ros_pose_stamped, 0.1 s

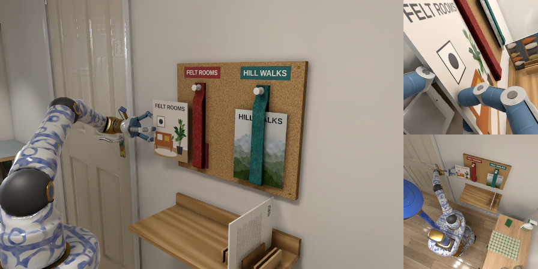R 592 167 326, 30 -95 1, -48 -16 -86, 45, tips 0 -41 147, -6 -3 133, -38 21 146. Base. Camera -174 -738 554, 74 64 -21, 65 -76 0
pose: {position: {x: 0.5924, y: 0.1669, z: 0.3257}, orientation: {x: 0.286, y: -0.644, z: 0.705, w: 0.080}}
gripper: {position: 0.0447}
thumb: {thumb_x: 0.0000, thumb_y: -0.0412, thumb_z: 0.1466}
index: {index_x: -0.0059, index_y: -0.0029, index_z: 0.1329}
middle: {middle_x: -0.0379, middle_y: 0.0208, middle_z: 0.1460}
base: {forward: 0.0000, left: 0.0000, turn_left: 0.000}

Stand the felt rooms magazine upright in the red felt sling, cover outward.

pose: {position: {x: 0.6045, y: 0.1512, z: 0.3246}, orientation: {x: 0.279, y: -0.640, z: 0.709, w: 0.100}}
gripper: {position: 0.0474}
thumb: {thumb_x: 0.0000, thumb_y: -0.0355, thumb_z: 0.1455}
index: {index_x: -0.0176, index_y: -0.0115, index_z: 0.1200}
middle: {middle_x: -0.0278, middle_y: 0.0262, middle_z: 0.1448}
base: {forward: 0.0001, left: 0.0000, turn_left: 0.000}
